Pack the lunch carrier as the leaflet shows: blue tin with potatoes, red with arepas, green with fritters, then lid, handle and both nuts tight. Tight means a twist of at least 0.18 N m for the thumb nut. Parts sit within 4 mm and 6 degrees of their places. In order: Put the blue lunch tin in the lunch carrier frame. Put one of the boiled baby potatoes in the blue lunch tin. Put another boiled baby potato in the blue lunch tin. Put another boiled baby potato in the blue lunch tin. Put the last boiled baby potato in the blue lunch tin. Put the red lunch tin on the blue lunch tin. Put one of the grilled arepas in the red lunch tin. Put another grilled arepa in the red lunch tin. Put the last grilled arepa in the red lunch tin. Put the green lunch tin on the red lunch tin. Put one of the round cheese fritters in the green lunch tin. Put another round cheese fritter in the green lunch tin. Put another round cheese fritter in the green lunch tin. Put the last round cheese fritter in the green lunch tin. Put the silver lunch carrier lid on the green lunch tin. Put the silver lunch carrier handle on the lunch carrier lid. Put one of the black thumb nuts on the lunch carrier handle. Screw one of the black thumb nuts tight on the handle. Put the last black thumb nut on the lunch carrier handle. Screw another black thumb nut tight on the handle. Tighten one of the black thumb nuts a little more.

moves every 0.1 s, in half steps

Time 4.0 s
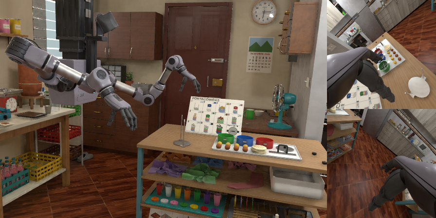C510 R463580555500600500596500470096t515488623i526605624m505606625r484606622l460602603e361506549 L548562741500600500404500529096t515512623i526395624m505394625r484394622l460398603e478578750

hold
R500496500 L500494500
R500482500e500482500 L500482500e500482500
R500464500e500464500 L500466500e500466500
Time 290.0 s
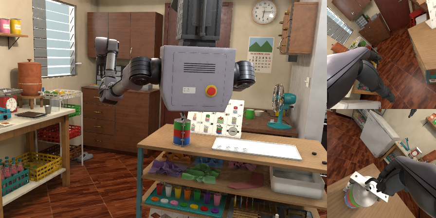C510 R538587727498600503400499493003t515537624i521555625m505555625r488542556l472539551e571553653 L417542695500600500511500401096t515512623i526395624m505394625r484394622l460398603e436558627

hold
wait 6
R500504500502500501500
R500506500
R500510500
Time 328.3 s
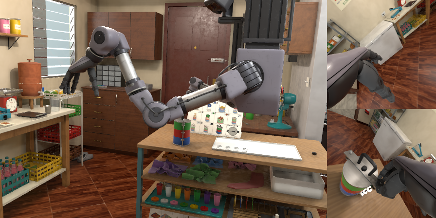C510 R538603743502600501402502479017t513530624i522562625m505563625r489540560l473538555e618567695 L432542521500600500593500463096t515512623i526395624m505394625r484394622l460398603e501558507

R497498501499612502500t505522493i499488496m500488495r500501497l500501498
R499498502501610503500t505520493i499489496l500501498
R499498502501614503500t504519494i499490497m500489496r500501498l500501498
R499500502502616501500t504517495i499491497m500490496r500501499
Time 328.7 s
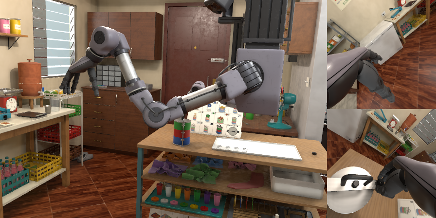C510 R538603743501600499417501556018t515530624i522563625m505563625r488541557l472539552e627574691 L432542521500600500593500463096t515512623i526395624m505394625r484394622l460398603e501558507

R499500502502608501500r500501499l500501499
R500500500503570499500m500491496r500501499
R500500500501530498500t502517495
R500500500501506498500
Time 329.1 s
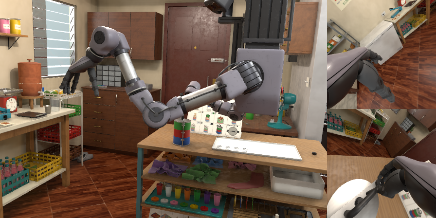C510 R538603744500600500456500590018t515530624i522563625m505563625r488542556l472540551e616583682 L432542521500600500593500463096t515512623i526395624m505394625r484394622l460398603e501558507

hold
Rt502513496i499492498m500493497
Rt501504499i500497499m500497499
R500500500500498500500t500499500i500501500m500501500
hold
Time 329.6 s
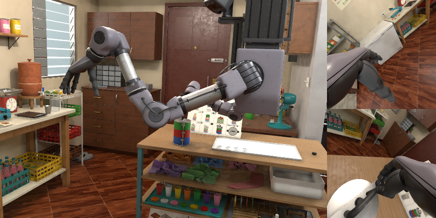C510 R538603744500600500455500589021t515528624i522564626m505564625r488543556l472540551e616584682 L432542521500600500593500463096t515512623i526395624m505394625r484394622l460398603e501558507

R501500498500490500500i500501500m500501500
R503500499500452500500t500499500i500501500m500501500
R502500501500410500500t500497500i500503500m500503500
R502498501500390500500t500495500i501505500m500505500r500499503l500499502
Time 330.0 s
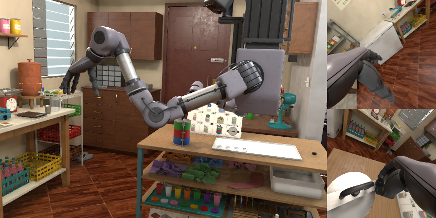C510 R538603744501600500422500563026t515526624i522567626m505567626r488542556l472540551e624578688 L432542521500600500593500463096t515512623i526395624m505394625r484394622l460398603e501558507

R500496500499388502500t500497500i500505499r500498506l501498505
R501496503499390502500i500502500m500502500r500497506l501498506
R499496504499390502500r500499506l500499505
R498498499499388502500r500500504l500500503
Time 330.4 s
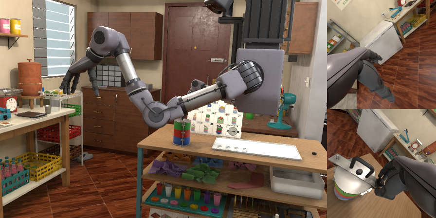C510 R538603744501600501401501488031t515524624i523570626m505570626r489540563l473538558e624567695 L432542521500600500593500463096t515512623i526395624m505394625r484394622l460398603e501558507

R497496493499386502500r500500503l500500502
R497496493499406502500r500500502
R498498496498432499500
R502502501499450497500
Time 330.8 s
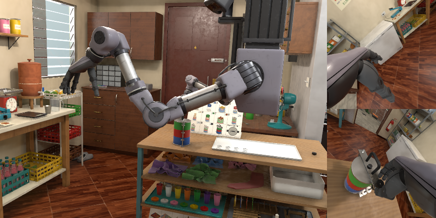C510 R538603743499600500425500434031t515524624i523570626m505570626r489540566l473538559e601562695 L432542521500600500593500463096t515512623i526395624m505394625r484394622l460398603e501558507

R501502506499454497500
R500500507501456498500
R499498502500466500500
R499498497499482497500
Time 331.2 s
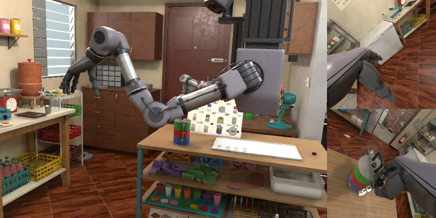C510 R538603744499600500445499416031t515524624i523570626m505570626r489540566l473538559e584550695 L432542521500600500593500463096t515512623i526395624m505394625r484394622l460398603e501558507

hold
hold
Ri500499500m500499500
R500500500500502500500t500503501i500495500m500495500
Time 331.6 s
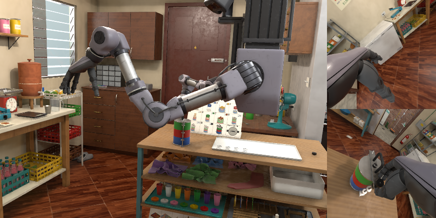C510 R538603744500600500446500416030t515524624i522569626m505570626r489540566l473538559e582547695 L432542521500600500593500463096t515512623i526395624m505394625r484394622l460398603e501558507

Rt500504501i499494500m500494500
R503502499500504500500t500505500i499494500m500494500
R500500500t500507500i500498500m500494500
R501500498500502500500t501506499i500496499m500497499
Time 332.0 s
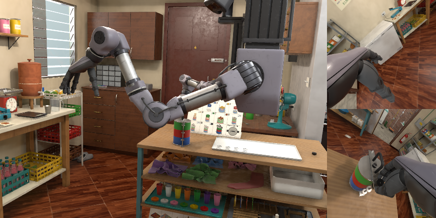C510 R538603744500600500444500417021t515529625i522565626m505564626r489540566l473538559e584550695 L432542521500600500593500463096t515512623i526395624m505394625r484394622l460398603e501558507

R500500500500508500500t502515495i499491497m500493496r500500497l500500498
R500500500500526500500t502516494
R501500498500546500500t502513496i499493498m500495498r500500497l500500497
R501498496500556500500t502514496i499492498m500494498r500500497
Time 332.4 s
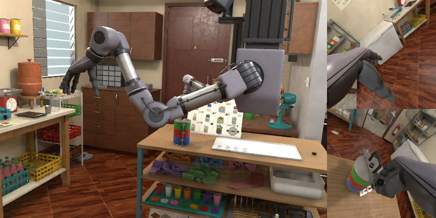C510 R538603744501600501427501432019t514530624i522564625m505564625r489540563l473538556e594559695 L432542521500600500593500463096t515512623i526395624m505394625r484394622l460398603e501558507

R499498494499564502500t503518494i499490497m500492497l500500498
R499500497499586502500t504521493i499489496m500490496r500500497l500500498
R498500499499604502500r500501497l500500498
R498498499501610503500m500491496l500501498
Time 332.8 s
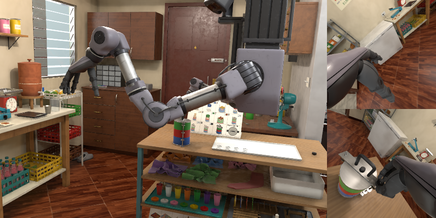C510 R538603743502600500401502488018t514530624i522563625m505563625r488541559l473538554e618567695 L432542521500600500593500463096t515512623i526395624m505394625r484394622l460398603e501558507

R498498499501610503500r500501497l500501498
R498498499501614503500
R500498500501614503500
R499498502502616501500t504521493m500490496r500501499l500501499
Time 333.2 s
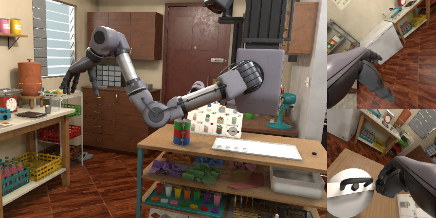C510 R538603743500600499423501564018t514531624i522564625m505564625r488541556l473539552e627573691 L432542521500600500593500463096t515512623i526395624m505394625r484394622l460398603e501558507

R499498502502610501500i499488496r500502499
R498498499502572501500i499487496l500501499
R498498499503530499500l500501499
R500498500501506498500
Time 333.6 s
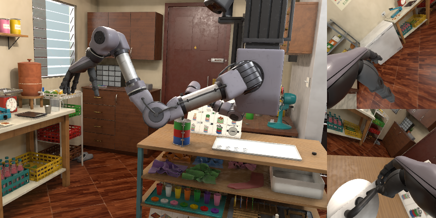C510 R538603743499600500456500590018t514531624i522564625m505564625r488543555l472540551e616584682 L432542521500600500593500463096t515512623i526395624m505394625r484394622l460398603e501558507

hold
Rt503515495i499490497m500492497
Rt501505499i500497499m500497499
R499498502500498500500t500499500i500501500m500501500
R500500500500496500500
R500500500500490500500i500501500m500501500
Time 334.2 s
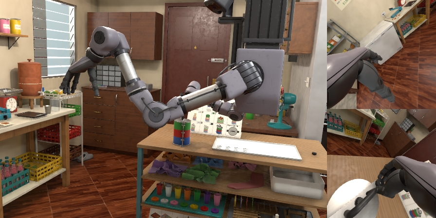C510 R538603743500600500455500589022t514529624i522566625m505565625r488543555l472540551e616583682 L432542521500600500593500463096t515512623i526395624m505394625r484394622l460398603e501558507

R500500500501452498500t500500499m500501500
R500498500501410498500t500497500i500503500m500503500
R503496502500390500500t500495500i500504500m500504500r500499503l500499503
R502496501497390501500t501494501i500503500r500497506l501498505
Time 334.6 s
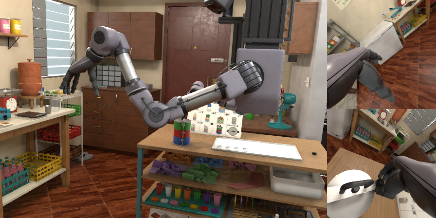C510 R538603743501600501416501554027t514526624i522569625m505569625r488543556l472540551e627574691 L432542521500600500593500463096t515512623i526395624m505394625r484394622l460398603e501558507

R501498503497390501500t501497500r500497506l501498506
R498498503499390502500r500499506
R498498499499388502500r500500505l500499503
R497496493499386502500l500500502
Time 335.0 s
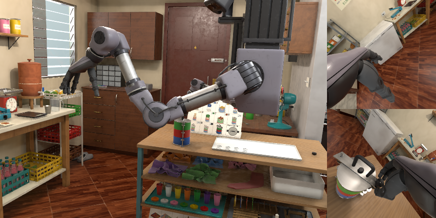C510 R538603744501600501402502479032t515523624i523570625m505570626r489540564l473538558e618567695 L432542521500600500593500463096t515512623i526395624m505394625r484394622l460398603e501558507

R497496493499406502500l500500502
R499498497497432501500
R502502501498450499500
R501502506501456498500
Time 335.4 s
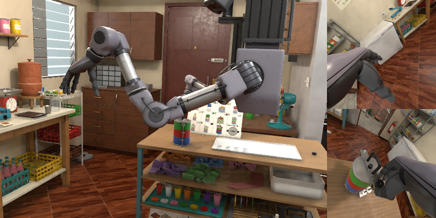C510 R538603743499600500428499431032t515523624i523570625m505570626r489540566l473538559e597560695 L432542521500600500593500463096t515512623i526395624m505394625r484394622l460398603e501558507

R501502506501456498500
R501500503499466497500
R499498497499482497500
hold
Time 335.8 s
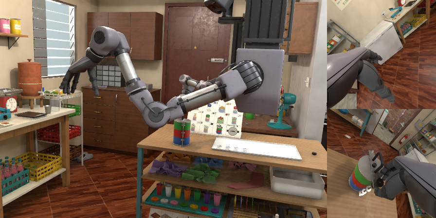C510 R538603744499600500445499416032t515523624i523570625m505570626r489540566l473538559e583549695 L432542521500600500593500463096t515512623i526395624m505394625r484394622l460398603e501558507

hold
hold
hold
Rt500501501i500498500m500498500
R500500500500502500500t500504501i499495500m500494500
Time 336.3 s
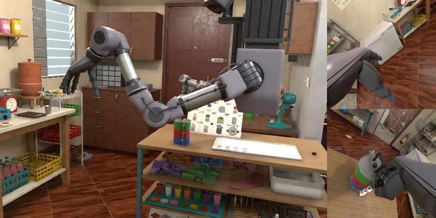C510 R538603744500600500445500416031t515523624i522570625m505570626r489540566l473538559e583549695 L432542521500600500593500463096t515512623i526395624m505394625r484394622l460398603e501558507

Rt500508500i500495500
R500500500500502500500t500506500i499494500m500494500
R500500500500504500500t500506500i500495500m500495500
R500500500500508500500t501511497i500495499m500495498r500500499l500500499
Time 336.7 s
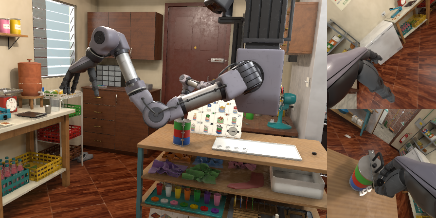C510 R538603744500600500444500417021t515528625i522564626m505564626r489540566l473538559e584551695 L432542521500600500593500463096t515512623i526395624m505394625r484394622l460398603e501558507

R500500500500526500500t502522492i499490496m500491495r500500497l500500497
R499500497500546500500t503523491i499489496m500490495
R499498494500556500500t502519493i499491496m500492496r500500497l500500498
R499498494499564502500i499491497r500500497l500500498
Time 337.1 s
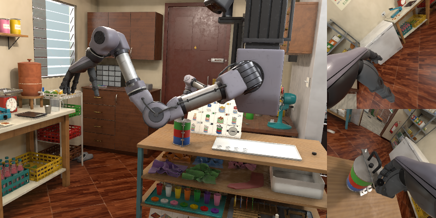C510 R538603744501600501423501436018t514529624i522563625m505563625r489540563l473538557e599562695 L432542521500600500593500463096t515512623i526395624m505394625r484394622l460398603e501558507

R498498496499584502500t504521493l500500498
R498498499499602502500t505523492i499491497m500490496r500500497l500500498
R498498499501612503500t505524492i499490497l500501498
R498498499501612503500t505524491i499489496m500489495r500501497l500501498
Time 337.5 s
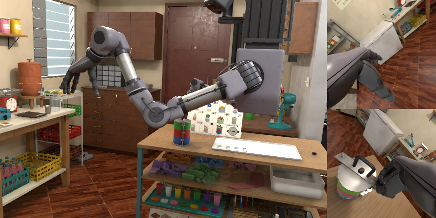C510 R538603743502600500400502499018t514530624i522563625m505563625r489541559l473538554e623567695 L432542521500600500593500463096t515512623i526395624m505394625r484394622l460398603e501558507

R498498499501612503500l500501498
R497498501501614503500r500501498l500501498
R497498501503616502500
R497498501503610502500
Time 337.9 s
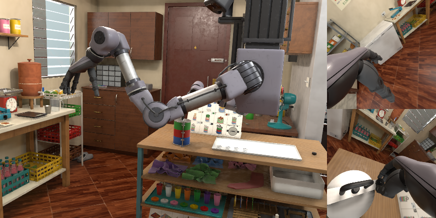C510 R538604743500600499431501572018t514531624i522564625m505564625r488542556l472539552e624578687 L432542521500600500593500463096t515512623i526395624m505394625r484394622l460398603e501558507

R497498501502570501500i499487496r500501499l500501499
hold
R499498502501506498500
hold
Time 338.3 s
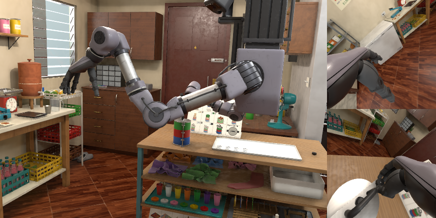C510 R538604743499600500456500590018t514531624i522564625m505564625r488543556l472540551e616584682 L432542521500600500593500463096t515512623i526395624m505394625r484394622l460398603e501558507

hold
Rt504518494i499490497m500491496
R499498502500498500500t501506498i500497499m500497499
R499498502500496500500t499500500i500501500m500501500
R500498500500490500500t499500500
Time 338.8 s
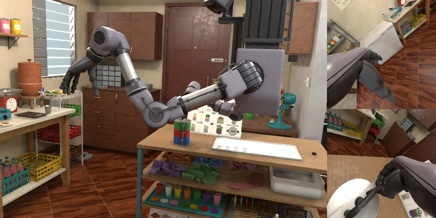C510 R538603743500600500455500589020t514529624i522565625m505564625r488543556l472540551e616584682 L432542521500600500593500463096t515512623i526395624m505394625r484394622l460398603e501558507

R500498500500452500500t500500499i500501500m500501500
R502498501500410500500t501500500i500501500m500501500
R502498501500390500500t501498500i500503500m500503500
R500498500499388502500t500497500i500504500m500504500
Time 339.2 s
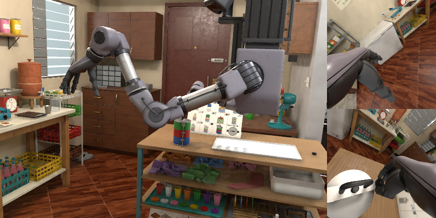C510 R538603744501600500416501554024t514528624i522567625m505567625r488543556l472540551e627574691 L432542521500600500593500463096t515512623i526395624m505394625r484394622l460398603e501558507

R500498500499392502500i500503500
R502496504499392502500t500498500i500501500m500501500r500499503l500499502
R500498500499388502500r500498506l500499504
R497498493499386502500r500497506l500499504
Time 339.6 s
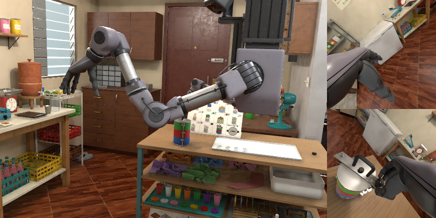C510 R539603744501600501402501478029t514525624i523570625m505569625r488541559l472539553e618566696 L432542521500600500593500463096t515512623i526395624m505394625r484394622l460398603e501558507

R497498491499406502500r500499506l500499505
R498498496498432499500m500501500r500500504l500499504
R501500503499450497500t501499500r500500503l500499504
R501502506499454497500
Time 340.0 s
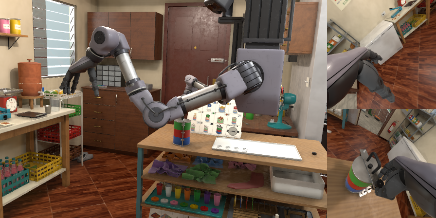C510 R538603743499600500428500431030t515524624i522569625m505570625r489540565l473538558e597560695 L432542521500600500593500463096t515512623i526395624m505394625r484394622l460398603e501558507

R501502506499456497500r500500501
R500500500499466497500
R501498496501482498500
hold
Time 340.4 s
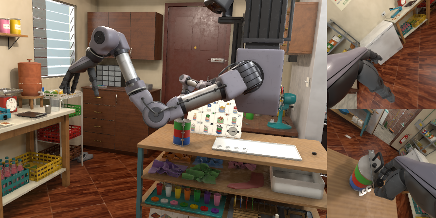C510 R538603744499600500445500416031t515524624i522569625m505570625r489540566l473538559e583549695 L432542521500600500593500463096t515512623i526395624m505394625r484394622l460398603e501558507

hold
hold
hold
Rt500501500i500499500m500498500
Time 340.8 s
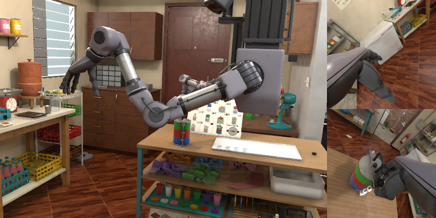C510 R539603744500600500446500416031t515524624i522569625m505570625r489540566l473538559e583549695 L432542521500600500593500463096t515512623i526395624m505394625r484394622l460398603e501558507

R498500499498502499500t500504500i500496500m500495500
Rt500508500
R500500500500504500500t500506500i500496500m500495500
Ri500496500m500495500
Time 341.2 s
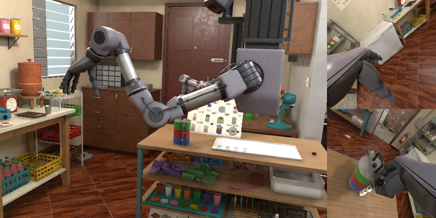C510 R538603744500600500444500417021t515529624i522565625m505565625r489540566l473538559e583550695 L432542521500600500593500463096t515512623i526395624m505394625r484394622l460398603e501558507

R501500498500506500500t500497500i500496500m500499500
R500500500500526500500t501511497i500496499m500495498r500500499l500500499
R501500498500548500500t502524492i499491497m500490495r500500497l500500497
R501500496500558500500t503532488i499487495m500486494
